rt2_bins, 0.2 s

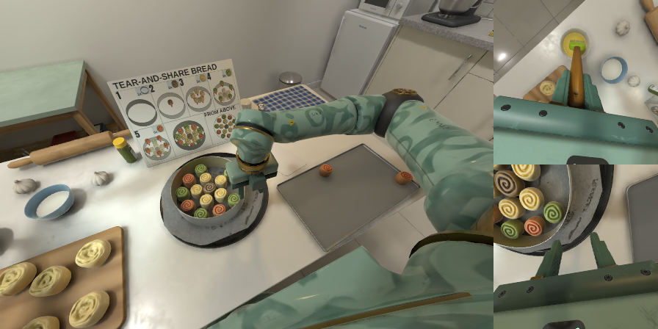R 387 -141 117, 1 1 -100, -6 -100 -1, 45. L 514 556 299, 23 16 -96, 64 -77 2, 19. Base. Head -23 51. Camera 160 -30 549, 57 -25 -78, -40 -92 0

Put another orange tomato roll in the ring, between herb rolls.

0 119 90 125 128 128 111 143 128 128 128 128 128 128 233 128 128 128 128 128
